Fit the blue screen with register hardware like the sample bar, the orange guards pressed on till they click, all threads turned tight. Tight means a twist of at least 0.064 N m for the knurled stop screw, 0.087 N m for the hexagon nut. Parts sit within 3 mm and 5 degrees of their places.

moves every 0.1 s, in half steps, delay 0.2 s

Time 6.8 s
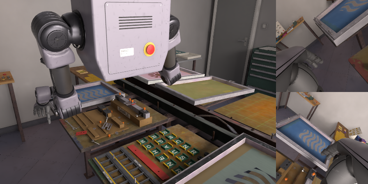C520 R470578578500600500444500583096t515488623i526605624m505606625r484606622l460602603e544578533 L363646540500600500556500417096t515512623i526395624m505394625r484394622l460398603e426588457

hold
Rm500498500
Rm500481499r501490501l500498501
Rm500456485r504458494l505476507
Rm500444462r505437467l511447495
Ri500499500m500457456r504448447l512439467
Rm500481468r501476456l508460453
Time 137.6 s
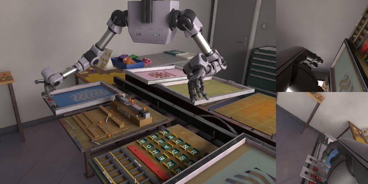C520 R336645621499600499457500590026t515519609i523575610m505545563r488543556l472540551e416577639 L571589478529574439572526565096t515512623i526395624m505394625r484394622l460398603e624577583

hold
R500504500
R500510500502498500500
R502512500
R500512500
R500514502
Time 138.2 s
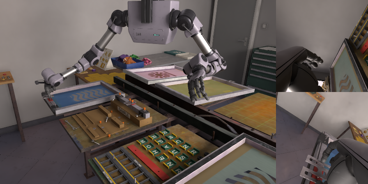C520 R336646621499600500457500590026t515519609i523575610m505545563r488543556l472540551e417577638 L571589478529574439572526565096t515512623i526395624m505394625r484394622l460398603e624577583

R500518500
R500516500
R500510500
R500508500
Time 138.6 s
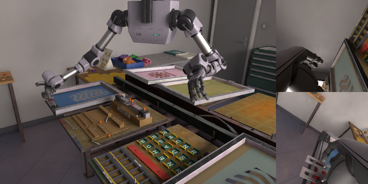C520 R336649621499600500457499590026t515519609i523575610m505545563r488543556l472540551e417578636 L571589478529574439572526565096t515512623i526395624m505394625r484394622l460398603e624577583

R500508500
R500506500
hold
hold
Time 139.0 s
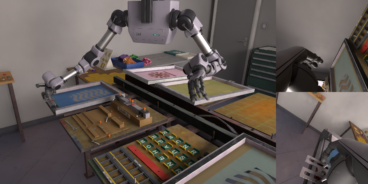C520 R336651621499600500457499590026t515519609i523575610m505545563r488543556l472540551e417578634 L571589478529574439572526565096t515512623i526395624m505394625r484394622l460398603e624577583

hold
Rt501503499i500497499
Rt500499500i500499500
Ri500501500
Rt500499500
Rt500499500i500502500
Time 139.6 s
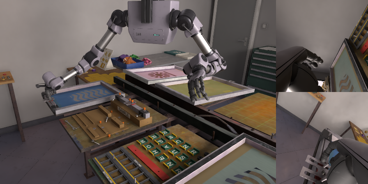C520 R336651621499600500457499590026t515519609i523575610m505545563r488543556l472540551e417578634 L571589478529574439572526565096t515512623i526395624m505394625r484394622l460398603e624577583

Rt500497500i500502501m500499503r500499503l500499502
Rt500497500i500501500m500499506r500499505l500499504
Rr500499505l500498507
Rm500500506r500499506
Rm500500506r500499505l500499504
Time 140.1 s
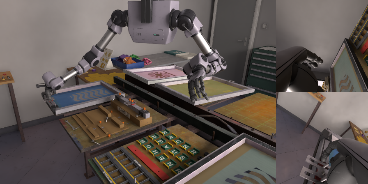C520 R336651621499600500457499590029t515517609i524577611m505544565r488542558l473539553e417578634 L571589478529574439572526565096t515512623i526395624m505394625r484394622l460398603e624577583

R500488500r500499504l500500502
R500466500m500500503
R509450491500490500500l500500501
R529448470500472500500
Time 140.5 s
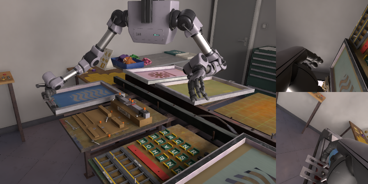C520 R336650621499600500457499590030t515516609i524577610m505544573r489541565l473537559e417578635 L571589478529574439572526565096t515512623i526395624m505394625r484394622l460398603e624577583

R555462449500452500500
R575484430500436500500r500500501
R585498421500426498500
R588502418500422498500
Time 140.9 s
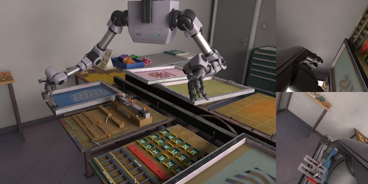C520 R341641615498600500441499581030t515516609i524577610m505544574r489540565l473537559e420579646 L571589478529574439572526565096t515512623i526395624m505394625r484394622l460398603e624577583

R586502417500422500500
R586500417498420500500
R586502417498422500500
R586502417500422500500
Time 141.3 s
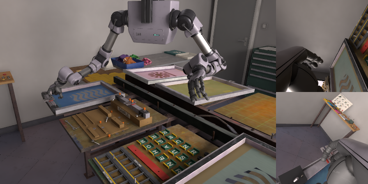C520 R358640599498600500408498540030t515516609i524577610m505544574r489540566l473537559e433585654 L571589478529574439572526565096t515512623i526395624m505394625r484394622l460398603e624577583

R586502417500422500500
R586500417500420500500
R584502419498422498500
R586502415498422498500
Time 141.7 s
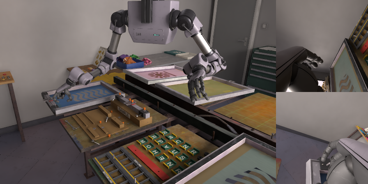C520 R376640582499600500401499485030t515516609i524577610m505544574r489540566l473537559e447590655 L571589478529574439572526565096t515512623i526395624m505394625r484394622l460398603e624577583

R584500415498422500500
R586500415498420500500
R586502417500422500500
R586500415500422500500
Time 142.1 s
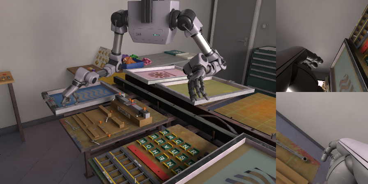C520 R394640565499600499423499436030t515516609i524577610m505544574r489540566l473537559e457594650 L571589478529574439572526565096t515512623i526395624m505394625r484394622l460398603e624577583

R586500413500420498500
R584500415500422498500
R586500415498422498500
R588500414498420498500
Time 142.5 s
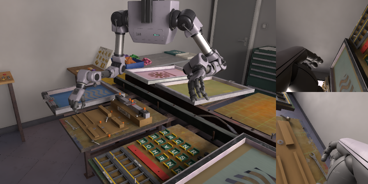C520 R411640549499600500469500405030t515516609i524577610m505544574r489540566l473537559e463596638 L571589478529574439572526565096t515512623i526395624m505394625r484394622l460398603e624577583

R582506419500424498500
R571516428500434498500
R553530449500454498500
R526542476500476498500
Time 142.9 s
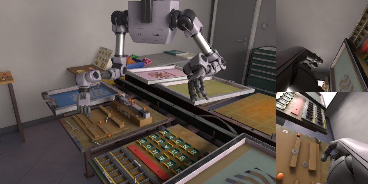C520 R428641532499600500522500403030t515516609i524577610m505544574r489540566l473537559e466595621 L571589478529574439572526565096t515512623i526395624m505394625r484394622l460398603e624577583

R507536495
R500520502500500500500
hold
hold
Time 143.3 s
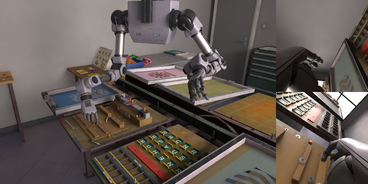C520 R435648526500600500543500410030t515516609i524577610m505544574r489540566l473537559e466593613 L571589478529574439572526565096t515512623i526395624m505394625r484394622l460398603e624577583

hold
Rt500503500i500497500
Rt500506500i499494500
Rt500509500i499491500
Rt500505500i499495500
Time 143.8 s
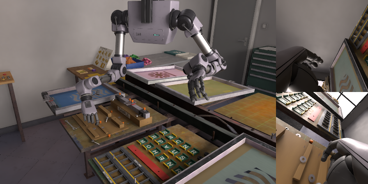C520 R435648526500600500542500409029t515516609i524577610m505544574r489540566l473537559e467593613 L571589478529574439572526565096t515512623i526395624m505394625r484394622l460398603e624577583

Ri499495500
Rt500501500i500496500
hold
Rt500502500
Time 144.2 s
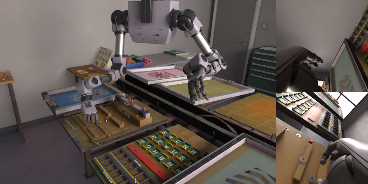C520 R435648526500600500542500409018t515523609i523569610m505544574r489540566l473537559e467593613 L571589478529574439572526565096t515512623i526395624m505394625r484394622l460398603e624577583

Rt500503500
Rt500503498i499496498m500500499r500500499l500500499
Rt500500499i500500499m500500501l500501500
Rt500500499i500499499m500500501l500500501
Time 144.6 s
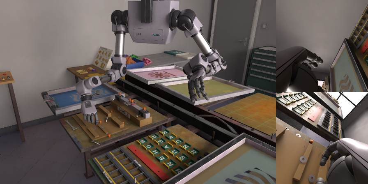C520 R435648526500600500542500409014t516526609i523565610m505544574r489540566l473537559e467593613 L571589478529574439572526565096t515512623i526395624m505394625r484394622l460398603e624577583

Rt500500501i500502501m500500501l500500501
Rr500500501
hold
Rt500501500
R500498500
hold
R500508500
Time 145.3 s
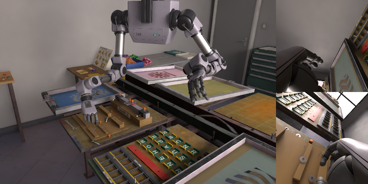C520 R435648526500600500542500409012t516527609i523565610m505544575r489540566l473538560e467593613 L571589478529574439572526565096t515512623i526395624m505394625r484394622l460398603e624577583

R500526500
R498538500
R498540500
R500534500
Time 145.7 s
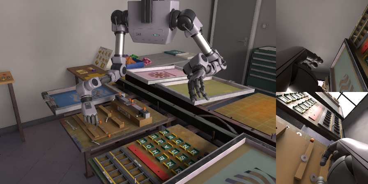C520 R435652526500600500542500409012t516527609i523565610m505544575r489540566l473538560e466593613 L571589478529574439572526565096t515512623i526395624m505394625r484394622l460398603e624577583

R500528500
R500516500
hold
hold
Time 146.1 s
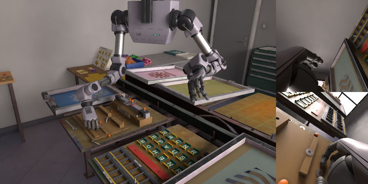C520 R435658526500600500542500409012t516527608i523565610m505544575r489540566l473538560e465593612 L571589478529574439572526565096t515512623i526395624m505394625r484394622l460398603e624577583

Rt500501500i500498500
Rt500504500i500495500
hold
R500502500t500504500i500495500
Ri500495500
Rt500502500i500495500
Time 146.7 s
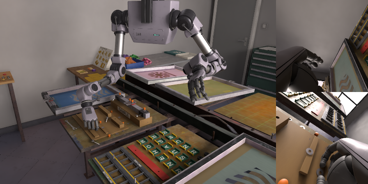C520 R435658526500600500542500409007t516530608i522561609m505544575r489540566l473538560e465593612 L571589478529574439572526565096t515512623i526395624m505394625r484394622l460398603e624577583

Rt500502500i500495500
Rt500500499i500499499m500500499r500500499l500500499
Rt501503498i500497497m500500497r500500497l500500498
Rl500500497
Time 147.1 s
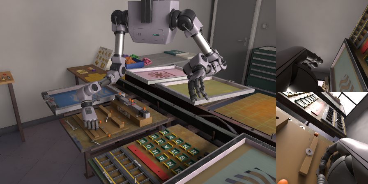C520 R435658526500600500542500409004t516531609i522557610m505544575r489540566l473538560e465593612 L571589478529574439572526565096t515512623i526395624m505394625r484394622l460398603e624577583

Rt501505499i500495499m500500497r500500497
R500494500m500500497r500500497l500500498
R500484500t500504499m500500497l500500498
R500476500i500495497m500500497r500500497l500500498
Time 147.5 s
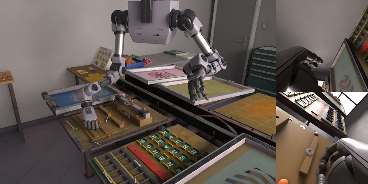C520 R435658526500600500542500409004t516532608i522557609m505544571r489540563l473538557e465593612 L571589478529574439572526565096t515512623i526395624m505394625r484394622l460398603e624577583

R500468500
R500456500m500500497r500501497l500500498
R500442500
R500442500
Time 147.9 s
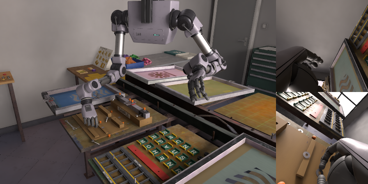C520 R435653526500600500542500409004t515531608i522557610m505544568r489541560l473538555e466593612 L571589478529574439572526565096t515512623i526395624m505394625r484394622l460398603e624577583

R500456500i500496498m500501498r500501499l500501499
R502474500
R500490500
hold
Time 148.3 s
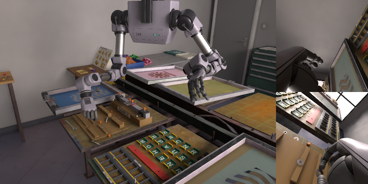C520 R435642526500600500542500409004t515531608i522557610m505544565r488542558l473538553e467593613 L571589478529574439572526565096t515512623i526395624m505394625r484394622l460398603e624577583

Rt502505498l500501499
hold
B498496500
B495489500
B491479500
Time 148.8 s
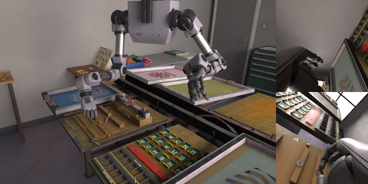C520 R435642526500600500542500409005t515531608i522557610m505545564r488542557l472539552e467593613 L571589478529574439572526565096t515512623i526395624m505394625r484394622l460398603e624577583

B487470500
B483463500
B480456500
B478449500
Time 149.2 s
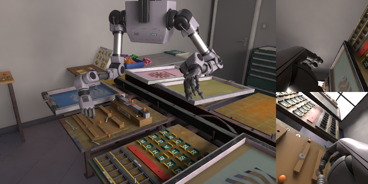C520 R430642532500600500542500409005t516531609i522557610m505545564r488542557l472539552e462593619 L566589484529574439572526565096t515512623i526395624m505394625r484394622l460398603e619577589

B475443500
B474440500
B472437500
B471434499
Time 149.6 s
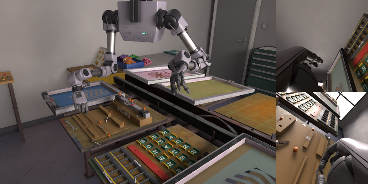C520 R415642549500600500542500409005t516531609i522557610m505545564r488542557l472539552e447593636 L551589501529574439572526565096t515512623i526395624m505394625r484394622l460398603e605577606

B470433499
B470431500
B471435500
B472437500
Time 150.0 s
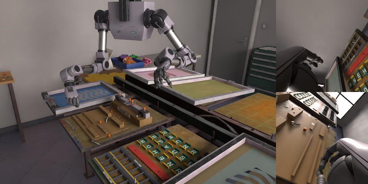C520 R396642572500600500542500409005t516531609i522557610m505545564r488542557l472539552e428593659 L532589523529574439572526564096t515512623i526395624m505394625r484394622l460398603e586577629

B474441500
B476444500
B478449500
B481457499
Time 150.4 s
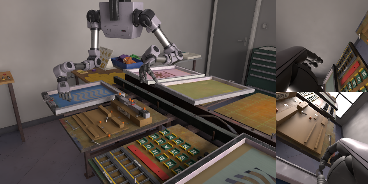C520 R378642594500600500542500409005t516531609i522557610m505545564r488542557l472539552e410593681 L514589546529574439572526565096t515512623i526395624m505394625r484394622l460398603e568577651

B484465500
B488473500
B492481500
B496490500
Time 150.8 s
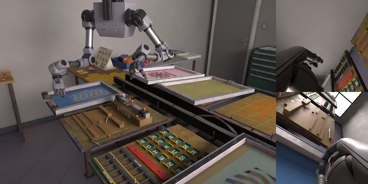C520 R364642610500600500542500409005t516531609i522557610m505545564r488542557l472539552e397593696 L501589561529574439572526564096t515512623i526395624m505394625r484394622l460398603e554577666

hold
hold
hold
hold
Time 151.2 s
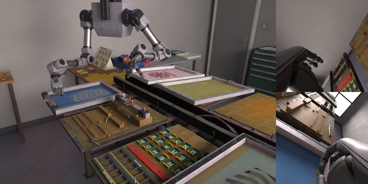C520 R361642614500600500542500409005t516531609i522557610m505545564r488542557l472539552e393593701 L497589565529574439572526565096t515512623i526395624m505394625r484394622l460398603e551577671

hold
R485498513500506500500
R465496529500514500500
R441496549500524500500
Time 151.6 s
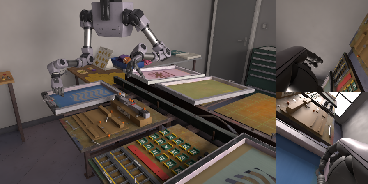C520 R361642614500600500542500409005t516531609i522557610m505545564r488542557l472539552e393593700 L497589565529574439572526565096t515512623i526395624m505394625r484394622l460398603e551577671

R428494558500530500500
R418492567502536500500
R413492570502536498500
R413492570500536500500
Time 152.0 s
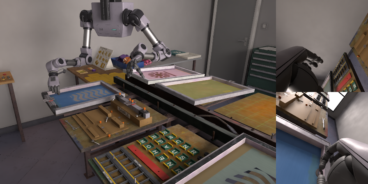C520 R351641622500600500528500404005t516531609i522557610m505545564r488542557l472539552e387595710 L497589565529574439572526564096t515512623i526395624m505394625r484394622l460398603e551577671

R413492570500536500500
R415492569500536500500
R415492569502536500500
R420492565502534500500
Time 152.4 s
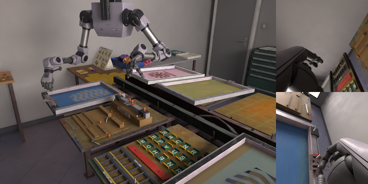C520 R333639636501600501502501400005t516531609i522557610m505545564r488542557l472539552e374593727 L497589565529574439572526564096t515512623i526395624m505394625r484394622l460398603e551577670

R433496556500530500500
R455512536500520500500
R478526520
R493522505
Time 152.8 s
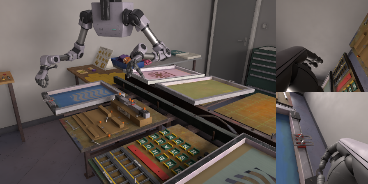C520 R317638650501600501479501402005t516531609i522557610m505545564r488542557l472539552e363587742 L497589565529574439572526564096t515512623i526395624m505394625r484394622l460398603e551577671

R500508502500502502500
R500500500
hold
R500502498
